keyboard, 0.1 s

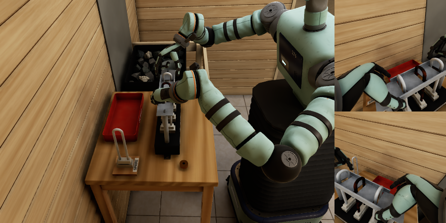R -28 580 872, -2 85 -53, -100 1 5, 43, tips 12 1 105, 12 77 105, 6 36 62. L -37 580 706, 3 85 53, 100 0 -5, 44, tips 13 -1 105, 12 -77 106, 6 -36 62. Base. Camera 791, -3 66 75, 100 5 0

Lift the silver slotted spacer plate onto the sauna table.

R> f1 s1 L> d1 f1 w2
